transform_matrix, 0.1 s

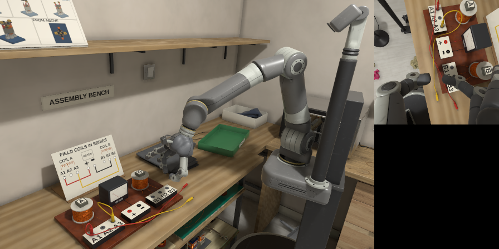R 444 487 183, 21 33 -92, 90 -43 5, 24, tips 0 -25 158, 30 125 157, 0 22 160, -30 120 161. Base. Camera -45 1245 743, 45 -82 -36, -87 -50 5
matrix: 0.376 0.902 0.210 0.444 0.843 -0.427 0.327 0.487 0.385 0.055 -0.921 0.183; gripper: 0.024; thumb: 0.000 -0.025 0.158; index: 0.030 0.125 0.157; middle: 0.000 0.022 0.160; ring: -0.030 0.120 0.161
base: 0.000 0.000 0.000

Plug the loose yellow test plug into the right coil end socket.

matrix: 0.505 0.852 0.137 0.432 0.850 -0.519 0.091 0.448 0.149 0.070 -0.986 0.171; gripper: 0.023; thumb: 0.000 -0.024 0.157; index: 0.030 0.125 0.156; ring: -0.030 0.124 0.157
